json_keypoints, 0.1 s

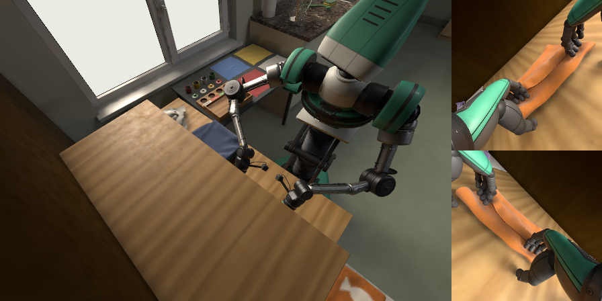R 577 -141 19, 13 5 -99, 96 24 14, 49, tips 15 15 124, 21 79 125, 4 79 125, -13 79 121, -27 80 109. L 581 47 21, 14 -4 -99, -97 21 -15, 49, tips 15 -15 124, 21 -78 125, 4 -79 125, -12 -78 122, -27 -81 109. Base. Camera 879 112 949, -41 -41 -81, -65 76 -6
{"right": {"points": [561.0, -146.7, 138.2, 544.0, -149.4, 14.6, 609.8, -133.0, 24.2], "thumb": [15.1, 15.1, 124.2], "index": [20.9, 78.6, 125.2], "middle": [4.2, 78.8, 125.2], "ring": [-12.6, 78.5, 121.2], "little": [-27.1, 79.5, 109.0]}, "left": {"points": [564.3, 51.7, 139.9, 548.1, 54.1, 16.1, 614.3, 39.3, 26.2], "thumb": [14.6, -15.0, 124.2], "index": [21.1, -78.4, 125.2], "middle": [4.1, -78.8, 125.1], "ring": [-12.4, -78.3, 121.8], "little": [-27.3, -81.1, 109.5]}, "base": [0.0, 0.0, 0.000]}

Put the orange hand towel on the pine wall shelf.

{"right": {"points": [564.2, -145.9, 136.9, 550.6, -147.8, 13.8, 608.9, -133.2, 22.1], "thumb": [15.0, 18.3, 124.6], "index": [20.9, 73.6, 125.2], "middle": [4.2, 73.8, 125.1], "ring": [-12.6, 73.6, 121.3], "little": [-27.1, 73.5, 109.0]}, "left": {"points": [567.7, 51.1, 139.5, 555.4, 52.5, 16.4, 613.5, 39.6, 25.1], "thumb": [14.6, -20.0, 124.2], "index": [21.1, -73.4, 125.2], "middle": [4.1, -73.8, 125.1], "ring": [-12.4, -73.3, 121.8], "little": [-27.3, -77.1, 109.4]}}
